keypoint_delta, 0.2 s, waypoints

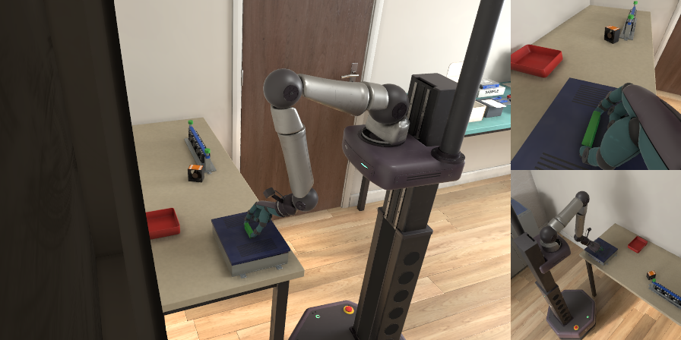R 10 868 1112, -52 83 -19, -35 0 94, 33, tips 14 15 124, 14 80 125, 7 45 63, -10 43 56, -22 42 51. Base. Camera 1801, 2 50 86, 100 -3 0

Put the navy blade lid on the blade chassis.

R500504499494500514505500485t502518497i503482497m500500500r500500500l500500500 B500500500
